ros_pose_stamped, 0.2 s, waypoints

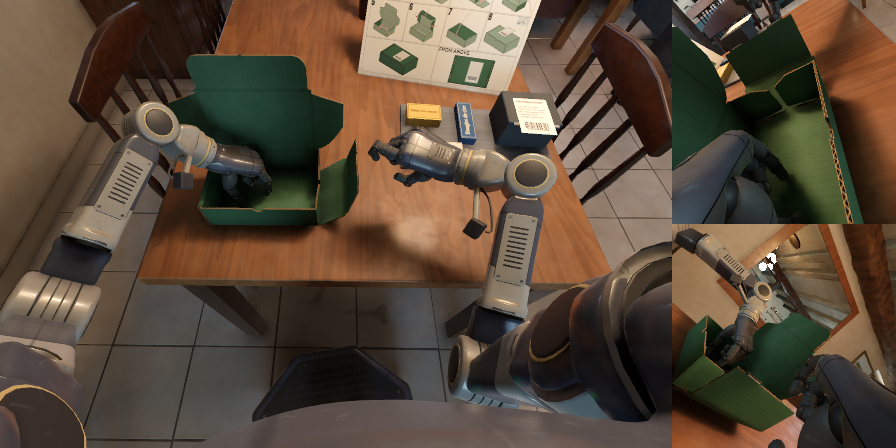R 463 -163 877, 49 46 -74, 31 70 64, 30, tips 16 16 107, 16 79 108, 6 44 74, -10 40 66, -21 39 60. L 514 105 777, -7 -3 -100, -18 98 -1, 23, tips 15 -21 124, 15 -73 125, 7 -44 74, -10 -40 66, -21 -39 59. Base. Head -9 60. Camera 95 -11 1339, 49 -8 -87, -16 -99 0
right_pose: {position: {x: 0.4631, y: -0.1627, z: 0.8769}, orientation: {x: 0.238, y: 0.901, z: 0.307, w: 0.192}}
right_gripper: {position: 0.0304}
right_thumb: {thumb_x: 0.0158, thumb_y: 0.0157, thumb_z: 0.1073}
right_index: {index_x: 0.0160, index_y: 0.0786, index_z: 0.1076}
right_middle: {middle_x: 0.0064, middle_y: 0.0436, middle_z: 0.0742}
right_ring: {ring_x: -0.0096, ring_y: 0.0404, ring_z: 0.0656}
right_little: {little_x: -0.0213, little_y: 0.0392, little_z: 0.0595}
left_pose: {position: {x: 0.5142, y: 0.1047, z: 0.7774}, orientation: {x: 0.091, y: -0.995, z: 0.009, w: 0.038}}
left_gripper: {position: 0.0226}
left_thumb: {thumb_x: 0.0148, thumb_y: -0.0209, thumb_z: 0.1242}
left_index: {index_x: 0.0152, index_y: -0.0731, index_z: 0.1253}
left_middle: {middle_x: 0.0065, middle_y: -0.0438, middle_z: 0.0738}
left_ring: {ring_x: -0.0096, ring_y: -0.0403, ring_z: 0.0657}
left_little: {little_x: -0.0214, little_y: -0.0393, little_z: 0.0594}
base: {forward: 0.0000, left: 0.0000, turn_left: 0.000}
head: {pan: -0.160, tilt: 1.052}

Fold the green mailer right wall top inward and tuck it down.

right_pose: {position: {x: 0.4625, y: -0.1709, z: 0.8642}, orientation: {x: 0.244, y: 0.885, z: 0.351, w: 0.187}}
right_gripper: {position: 0.0305}
right_thumb: {thumb_x: 0.0160, thumb_y: 0.0155, thumb_z: 0.1073}
right_index: {index_x: 0.0160, index_y: 0.0787, index_z: 0.1076}
right_middle: {middle_x: 0.0065, middle_y: 0.0436, middle_z: 0.0743}
right_ring: {ring_x: -0.0096, ring_y: 0.0404, ring_z: 0.0652}
right_little: {little_x: -0.0215, little_y: 0.0392, little_z: 0.0591}
left_pose: {position: {x: 0.5139, y: 0.1052, z: 0.7652}, orientation: {x: 0.090, y: -0.995, z: 0.017, w: 0.042}}
left_gripper: {position: 0.0234}
left_thumb: {thumb_x: 0.0123, thumb_y: -0.0198, thumb_z: 0.1245}
left_index: {index_x: 0.0146, index_y: -0.0730, index_z: 0.1257}
left_middle: {middle_x: 0.0062, middle_y: -0.0441, middle_z: 0.0742}
left_ring: {ring_x: -0.0097, ring_y: -0.0396, ring_z: 0.0656}
left_little: {little_x: -0.0212, little_y: -0.0393, little_z: 0.0594}
base: {forward: 0.0000, left: 0.0001, turn_left: 0.000}
